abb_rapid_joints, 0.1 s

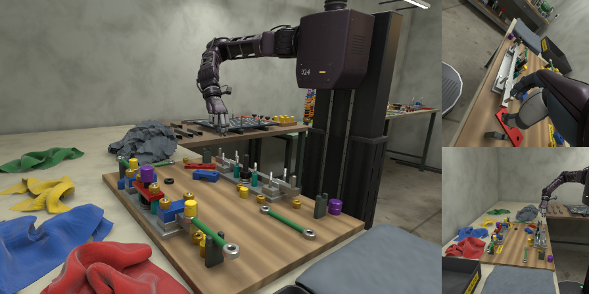R joints 89 78 -118 127 94 -35 -36, 337 -191 138, 0 -1 -100, 26 96 -1, 34, tips 13 16 104, 20 63 105, 5 63 105, -9 34 55, -18 33 50. Torso joints 730. Base. Camera 879 545 319, -58 -78 -25, -81 59 3
MoveAbsJ [88.9,77.8,-117.8,127.0,93.9,-35.2,-36.5], vmax, fine, tool0;
g_MoveTo 34.3;
Set_thumb [12.8,15.8,104.2];
Set_index [19.6,62.7,105.3];
Set_middle [5.5,62.7,105.0];
Set_ring [-8.6,34.3,55.2];
Set_little [-18.4,33.0,49.7];
Set_torso [730.1];
Set_base [0.0,0.0,0.0];

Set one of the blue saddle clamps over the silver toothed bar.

MoveAbsJ [88.7,77.0,-117.9,126.8,92.2,-34.2,-33.7], vmax, fine, tool0;
g_MoveTo 36.7;
Set_thumb [12.9,12.8,104.2];
Set_index [19.6,65.8,105.3];
Set_middle [5.5,65.8,105.0];
Set_ring [-8.6,34.3,54.7];
Set_little [-18.3,33.4,49.3];
